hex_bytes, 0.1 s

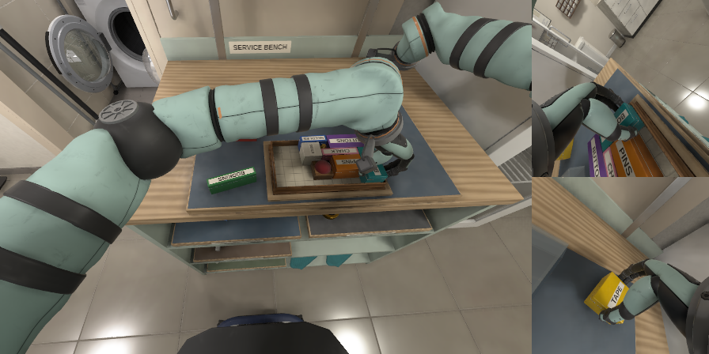R 319 348 535, -1 100 0, 30 0 95, 62, tips 13 2 104, 18 76 105, 4 76 106. L 229 340 239, -1 100 6, -100 -1 -5, 39, tips 13 -12 104, 18 -64 105, 2 -64 105. Base. Head -3 39. Camera 403, 1 84 55, 100 -2 0

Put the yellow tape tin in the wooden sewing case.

7FE8038068008008005328007E88008007F28008007ED80080080080080080080069480080D8008007F18008067F1800800800800800800
